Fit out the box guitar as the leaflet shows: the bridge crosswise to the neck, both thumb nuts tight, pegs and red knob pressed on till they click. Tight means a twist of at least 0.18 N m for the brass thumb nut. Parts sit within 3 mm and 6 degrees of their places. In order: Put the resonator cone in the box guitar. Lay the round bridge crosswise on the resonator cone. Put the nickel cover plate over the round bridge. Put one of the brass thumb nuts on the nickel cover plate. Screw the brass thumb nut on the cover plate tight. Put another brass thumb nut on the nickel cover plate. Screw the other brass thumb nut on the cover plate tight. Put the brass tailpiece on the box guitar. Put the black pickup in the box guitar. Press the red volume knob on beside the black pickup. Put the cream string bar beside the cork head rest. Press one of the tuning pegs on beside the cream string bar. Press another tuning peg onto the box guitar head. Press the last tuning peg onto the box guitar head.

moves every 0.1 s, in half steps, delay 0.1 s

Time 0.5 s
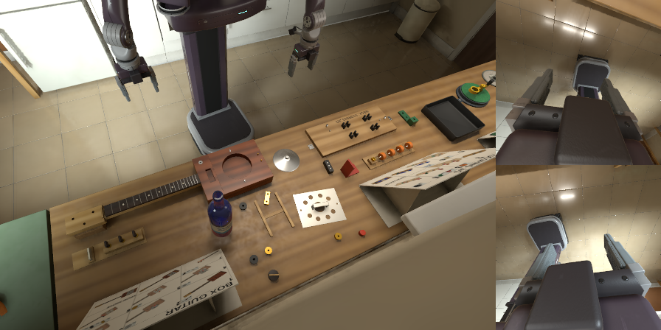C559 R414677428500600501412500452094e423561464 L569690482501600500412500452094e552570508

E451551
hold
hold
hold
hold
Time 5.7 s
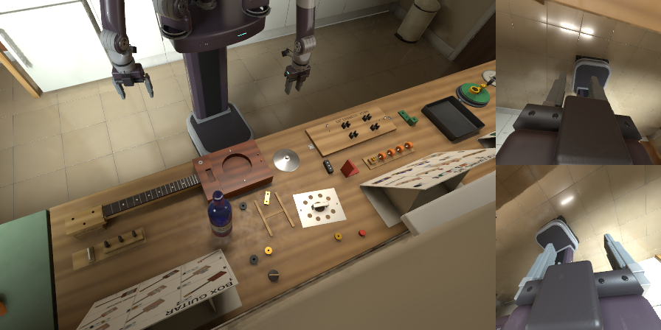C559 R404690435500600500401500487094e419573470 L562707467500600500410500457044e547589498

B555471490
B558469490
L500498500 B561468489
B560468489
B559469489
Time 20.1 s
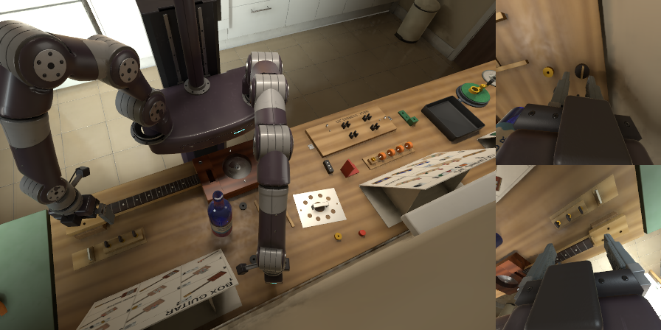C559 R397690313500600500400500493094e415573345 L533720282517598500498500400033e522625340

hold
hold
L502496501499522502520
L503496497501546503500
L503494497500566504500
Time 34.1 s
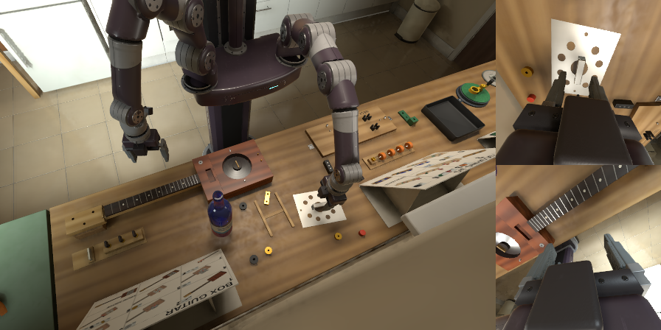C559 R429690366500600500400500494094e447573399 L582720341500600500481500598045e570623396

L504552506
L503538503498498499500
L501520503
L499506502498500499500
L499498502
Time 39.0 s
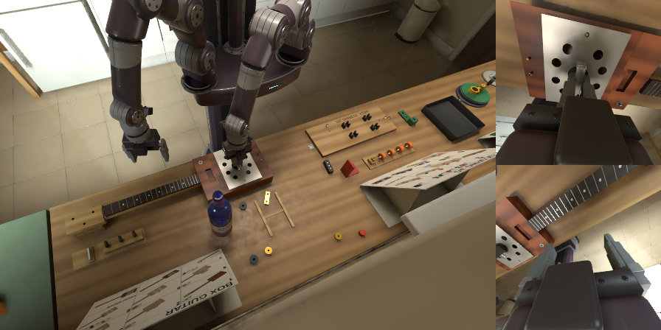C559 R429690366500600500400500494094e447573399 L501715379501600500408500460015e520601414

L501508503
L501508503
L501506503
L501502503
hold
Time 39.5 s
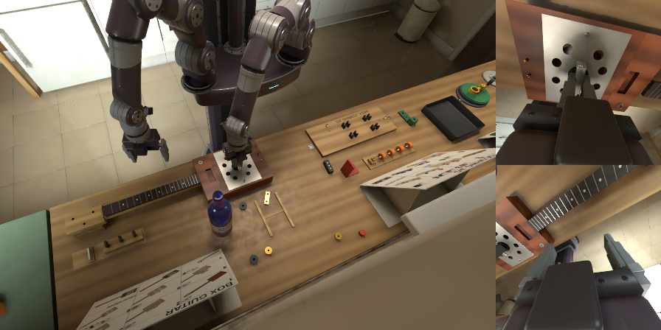C559 R429690367500600500400500493094e447573399 L501717379500600499408500460015e520602413

hold
L501498503500500500500
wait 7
L501498503500500500533
hold
hold
hold
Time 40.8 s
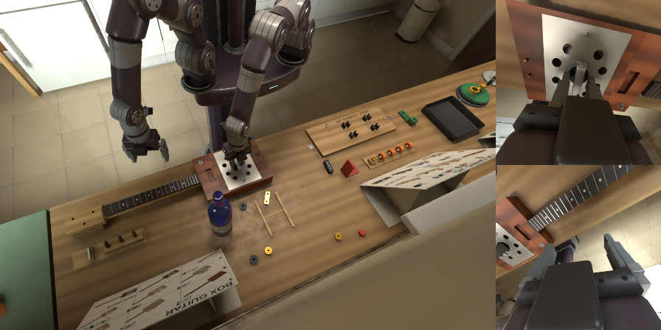C559 R429690366500600500400500494094e447573399 L501717379500600500408500460047e520602413

hold
hold
L501484503
L501468503
L500458500
L500460500
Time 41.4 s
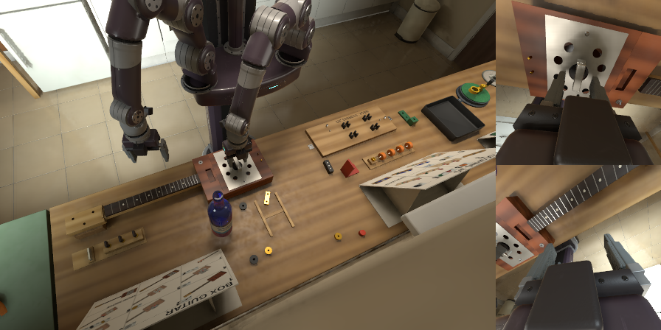C559 R429690366500600500400500494094e447573399 L501713379500600499408500460048e520600414

L501474503
hold
hold
hold
B504498500
B516494500
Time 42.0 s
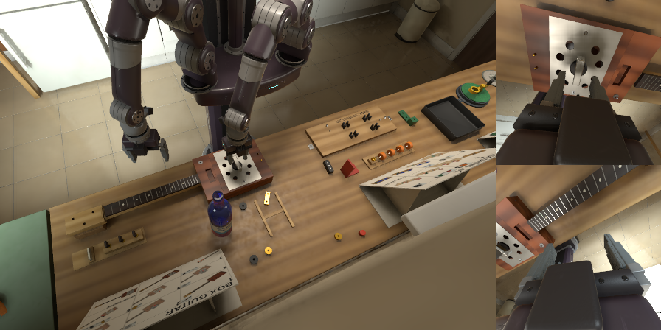C559 R429690366500600500400500494094e447573399 L501708379500600500408500460048e521596416

B530488500
B541484500
B543483501
B536485501
L502496507500500500500 B521491500
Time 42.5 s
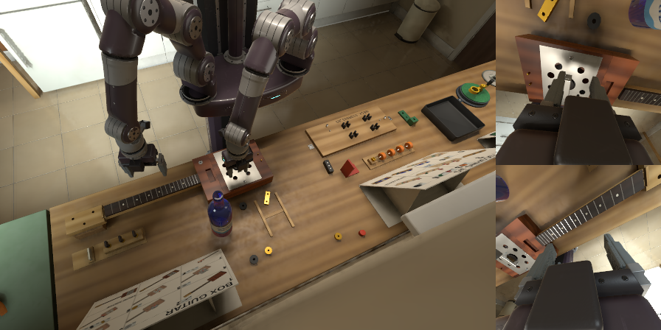C559 R430690350500600500400500493094e448573382 L501709362500600500408500460048e522596400

hold
hold
hold
hold
hold
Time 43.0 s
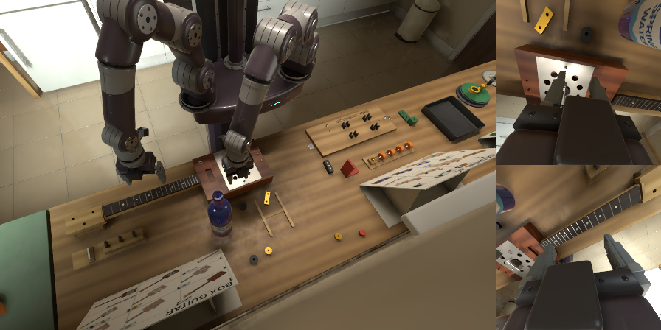C559 R430689346500600500400500493094e448572377 L501708358500600499408500460048e522596394

hold
hold
hold
hold
hold
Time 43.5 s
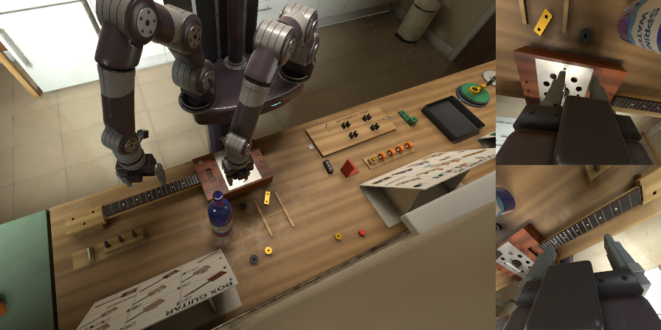C559 R430690345500600500400500493094e448573377 L502708357500600500408500460048e522596394

L531498486
L562496472498498499500
L592496460496492499500
L606498453497488497500
L614498447495488496500
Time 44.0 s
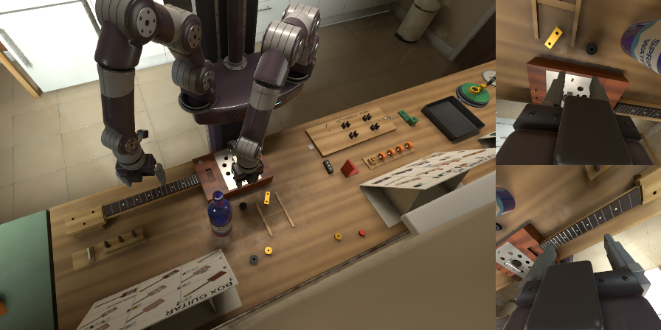C559 R430690344500600500400500493094e448573377 L512708352501600499409500458048e529596391

L617498446493488495500
L616498448494486493500
L621498447494486493500
L619498447493488495500
L619498445493486495500
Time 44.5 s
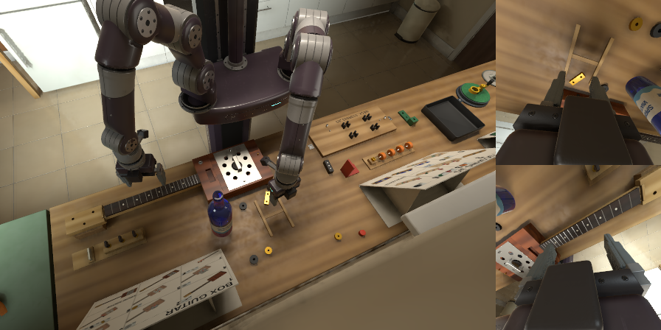C559 R430690344500600500400500493094e448573377 L542708337504600495415501448048e545598385

L620498443493486495500
L619498445493486495500
L619500447493486495500
L617504446491486495500
L609518450491488495500
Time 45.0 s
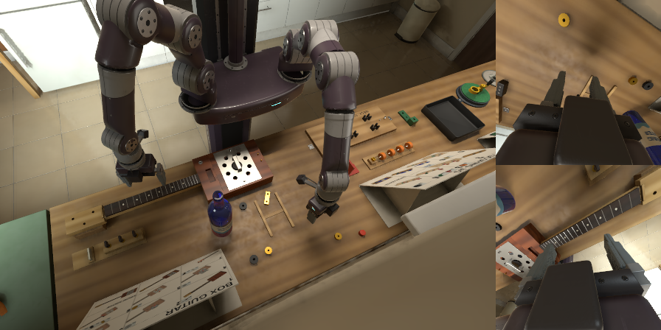C559 R430690344500600500400500493094e448573377 L573708323508599491422501438048e562605380

L596534455493490495500
L570550469495492496500
L541558481
L519548494497498497500
L507534498
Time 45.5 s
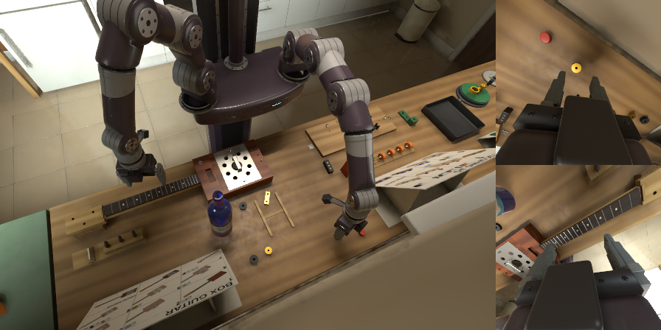C559 R430690344500600500400500493094e448573377 L594718313511599489427500432048e573622375

L500518500
L499508502
L499502502
hold
hold
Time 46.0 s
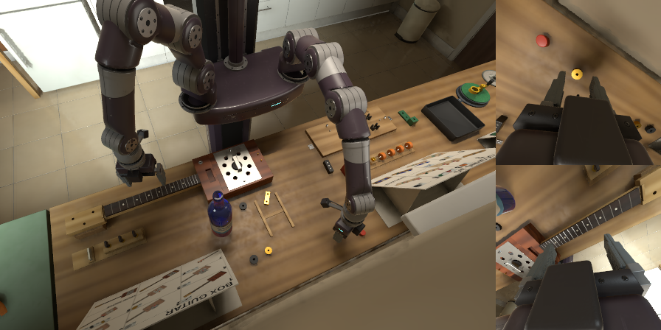C559 R430690344500600500400500493094e448573377 L595723312512598488427500431048e573627375

L501498503
L501502503
L502522505499500502500
L502542505
L502546505
L501534503
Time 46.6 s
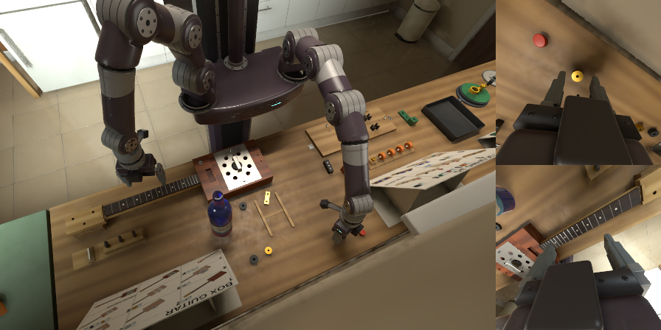C559 R430690345500600500400500493094e448573377 L595728313511599488427500431048e574631374

L501518503
hold
hold
hold
L501498503500500500460
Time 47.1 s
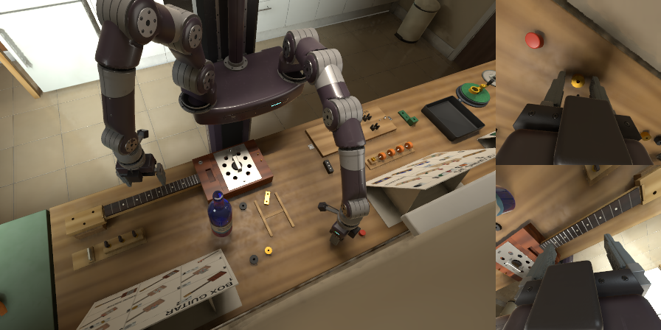C559 R430690344500600500400500493094e448573377 L595733313511599487427500431048e574635374

L501498503500500500460
L499498502500500500460
L499498502500500500476
hold
L501498503
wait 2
L501470503
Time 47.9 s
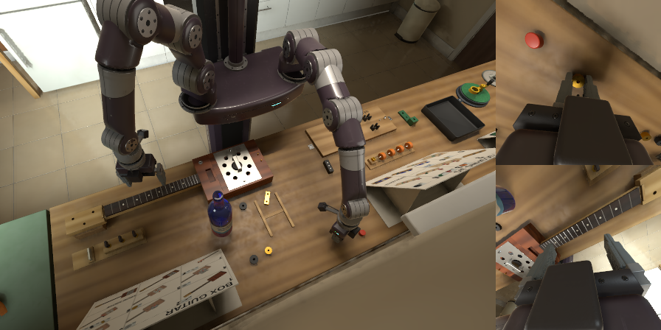C559 R430690344500600500400500493094e448573377 L595733313512599488427500431024e574635374

L499438504
L488410508500504500500
L472400517500508500500
L444410534500510500500
L419432549502510501500
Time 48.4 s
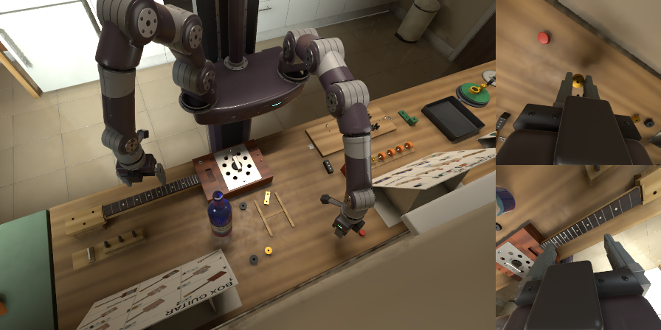C559 R430690344500600500400500493094e448573377 L593717314512598486425499433024e572619376

L403460559502512501500
L395482563504512501500
L392494566504512501500
L392498564501512503500
L392498566501512503500
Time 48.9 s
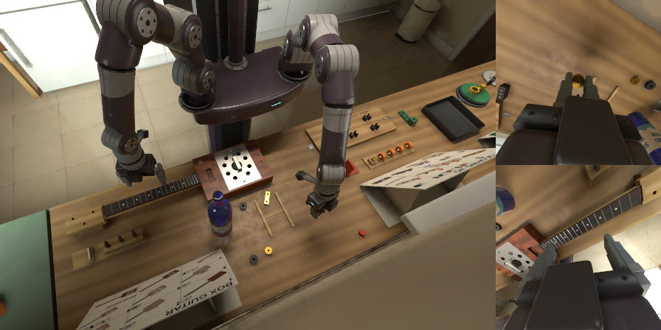C559 R430690344500600500400500493094e448573377 L568708328511598486419500441024e558600383

L392498564502512501500
L392498566500514500500
L392500566499514502500
L394500565501512503500
L394500565502512501500
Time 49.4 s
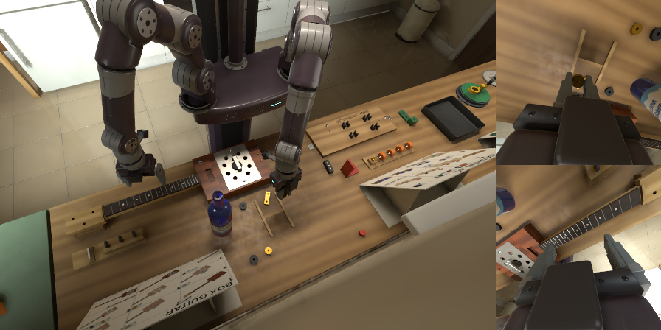C559 R430690344500600500400500493094e448573377 L540708344509598484413500451024e542594391

L395500563502512501500
L403504557502510501500
L419510550501508503500
L438514539499506502500
L462518526
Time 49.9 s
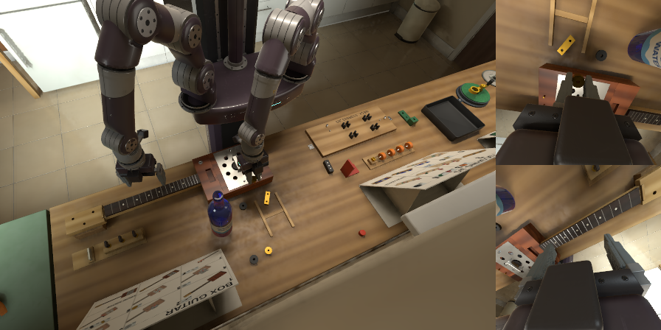C559 R430690345500600500400500493094e448573377 L514709358508598484409500459024e527593399

L482520514
L493516506
hold
L501502503
L501500503
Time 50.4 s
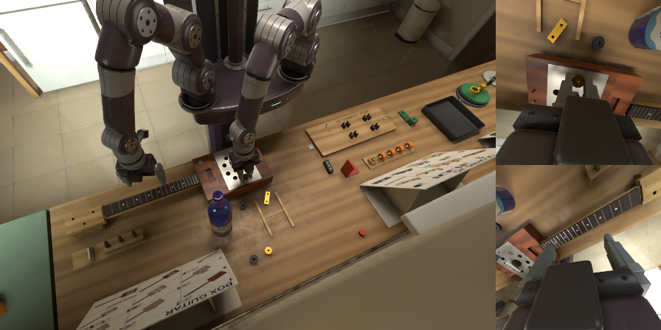C559 R430690344500600500400500493094e448573377 L509713361507598484408500460024e523596400

hold
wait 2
L502500501
L500504500
L500508500
L499510502
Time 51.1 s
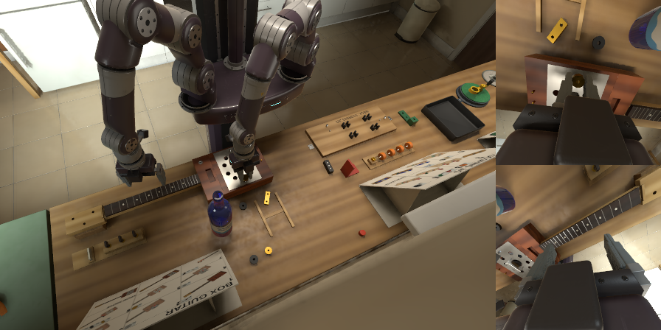C559 R430690345500600500400500493094e448573377 L509714361507598484408500460024e523597400

L499510502
L500510500
L502510501
L501510503
L501508503
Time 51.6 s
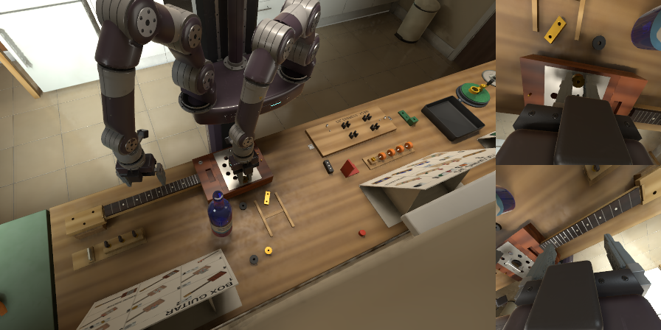C559 R430690345500600500400500493094e448573377 L508717361507598484408500460024e522599399

hold
hold
L501502503502500501512
L501502503509500504500
L501502503519500507500
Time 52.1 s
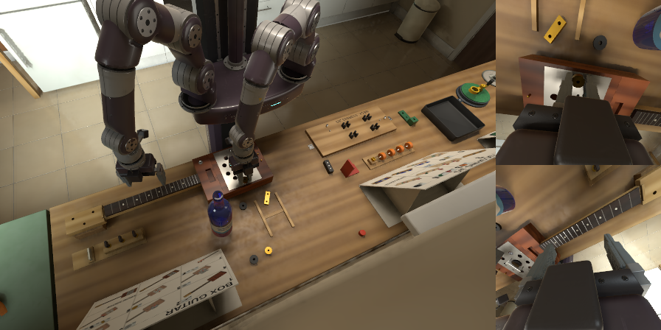C559 R430690345500600500400500493094e448573377 L508718361507598484408500460025e522600398

L501502503522500510500
L499502504522492510500
L499500504512456507500
L499498502503416503500
L501498503500396500500
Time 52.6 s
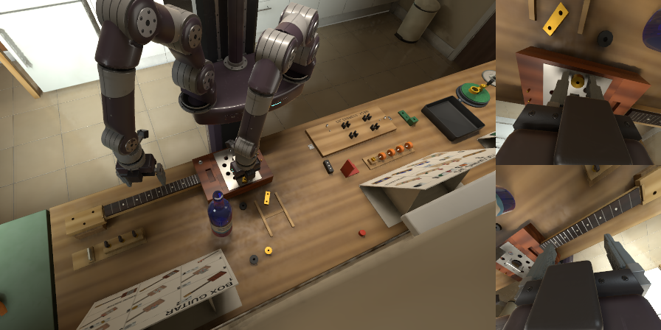C559 R430690344500600500400500493094e448573377 L508719362500600500414501449036e524601392

L501498503500390500500
L502498501498390499500
L502498501498390499500
L501498503498390499500
L501500503498392499500
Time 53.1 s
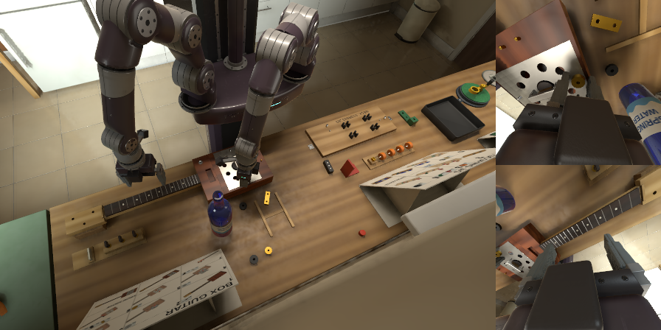C559 R430690344500600500400500493094e448573377 L508719361500600500494500400036e524601392

L499500502500392500500
L499498502500400500500
L502498501500434500500
hold
L501498503500496500500
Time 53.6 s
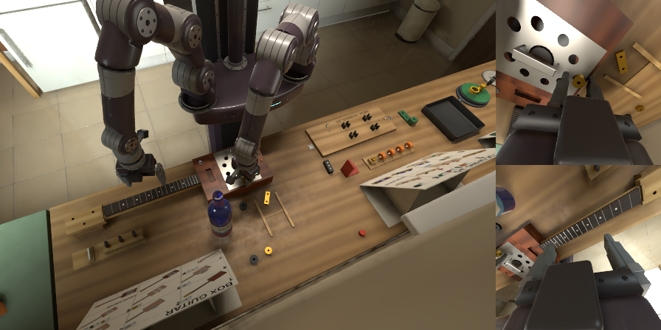C559 R430690344500600500400500493094e448573377 L508719361499600500572500430036e524601392

hold
hold
L501500503500550500464
L501500503500600500500
L501498503500622500500
L501498503499622502500
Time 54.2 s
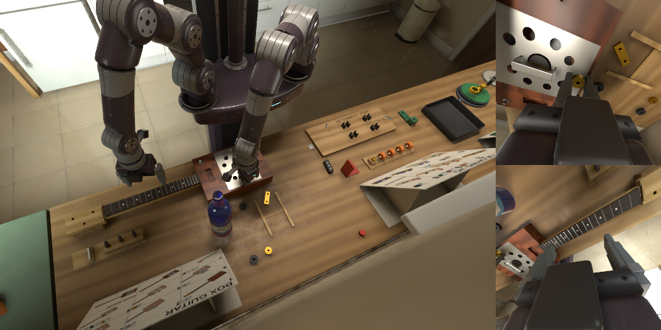C559 R430690344500600500400500493094e448573377 L508719362500600500545500411024e524601392

L501498503499622502500
L501498503499622502500
L501498503502622501500
L501498503502622501500
L501498503500624500500
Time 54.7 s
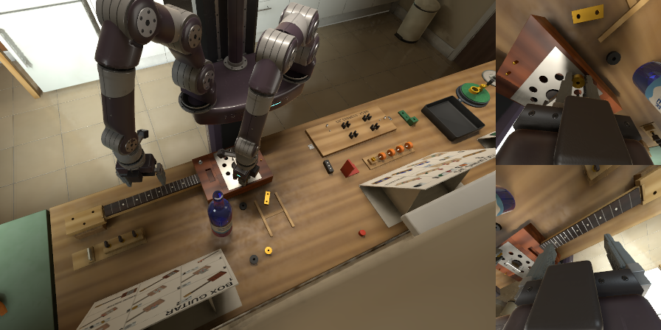C559 R430690344500600500400500493094e448573377 L508719362500600500441500419024e524601392

L501498503500622500500
L501498503501624503500
L501498503501622503500
L501498503500622500500
L501498503500624500500
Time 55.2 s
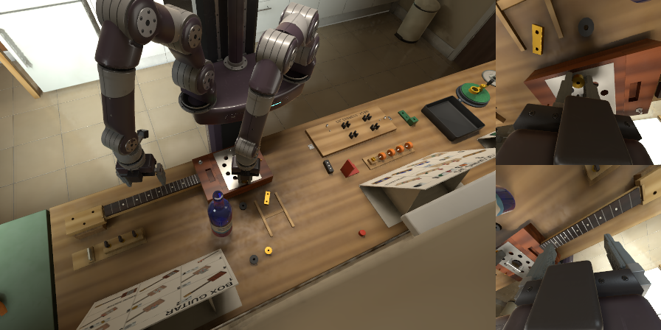C559 R430690344500600500400500493094e448573377 L508719362500600500401500517024e524601392

L501498503502624501500
L501498503499624502500
L501498503501624503500
L501498503502624501500
L501500503500622500500
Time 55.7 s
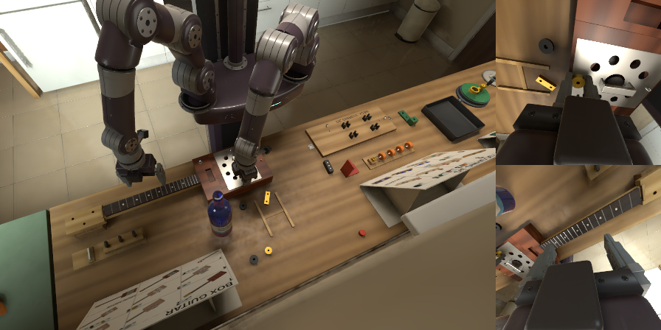C559 R430690344500600500400500493094e448573377 L508719362500600500472500596024e524601392

L501500503499624502500
L501500503501622503500
L501500503502622501500
L501500503500624500500
L501500503499626502500
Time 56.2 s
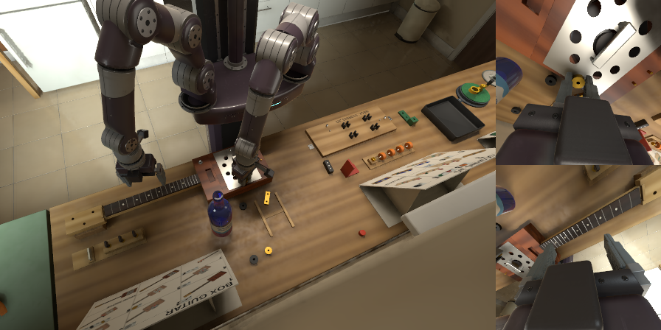C559 R430690344500600500400500493094e448573377 L508719362500600500573500569024e524601392

L501500503499626502500
L501500503500616500500
L501500503500574500500
hold
hold
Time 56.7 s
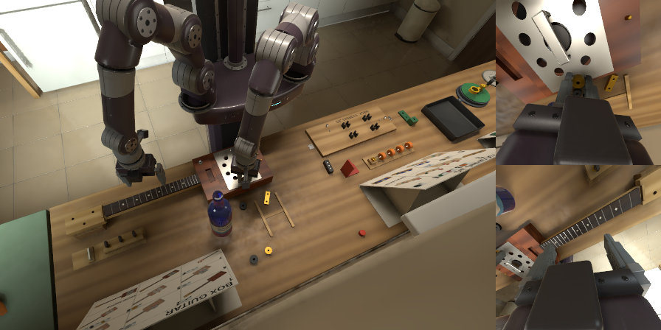C559 R430690344500600500400500493094e448573377 L508719361500600499597500477024e524601392

hold
L501500503500450500510
L501500503500400500507
L501500503500378500500
L500498500500378500500
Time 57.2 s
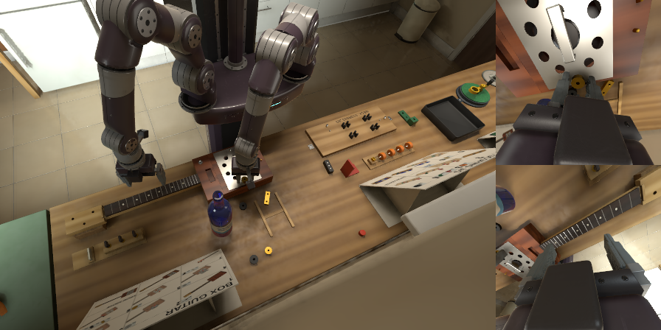C559 R430690344500600500400500493094e448573377 L508719362500600500600500510034e524601392

L499498502500376500500
L501498503499376497500
L501498503499376497500
L501498503500378500500
L501498503500376500500
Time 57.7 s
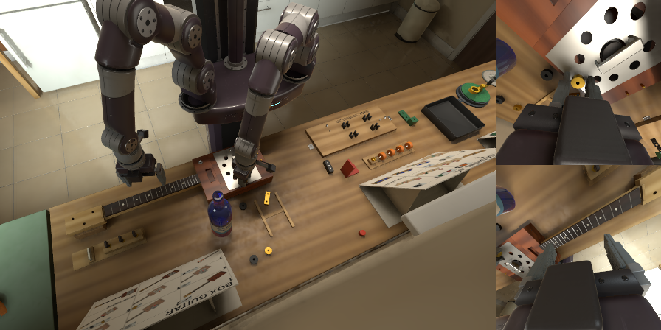C559 R430690344500600500400500493094e448573377 L508719362500600500536500593031e524601392

L501498503501374498500
L499498502501376498500
L499498502498376499500
L501498503498376499500
L501498503500376500500
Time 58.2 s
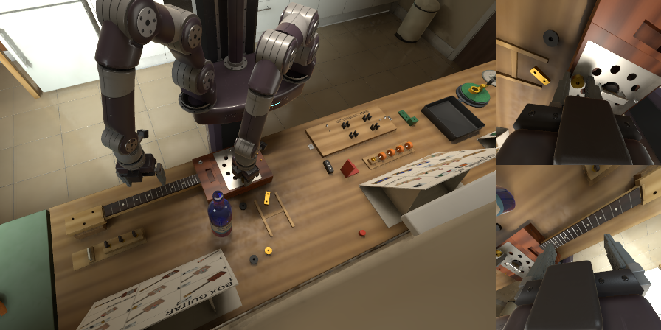C559 R430690344500600500400500493094e448573377 L508719362500600500431500573031e524601392

L502498501500376500500
L502500501501376498500
L501500503501376498500
L499498502498376499500
L499498502498376499500
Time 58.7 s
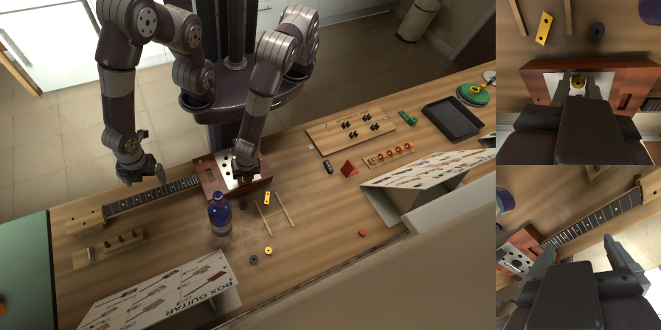C559 R430690344500600500400500493094e448573377 L508719362500600501405500470031e524601392

L501498503498376499500
L501498503500376500500
L501498503500376500500
L502498501498376499500
L502498501499378497500
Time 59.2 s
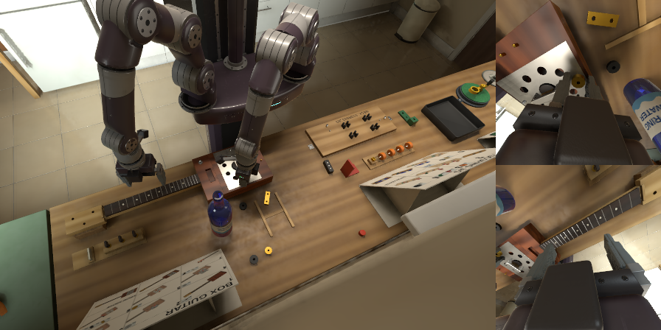C559 R430690344500600500400500493094e448573377 L508719362500600500486500401031e524601392

L501498503498376499500
L499500502498384499500
L501500503500424500500
hold
L502498501500496500500
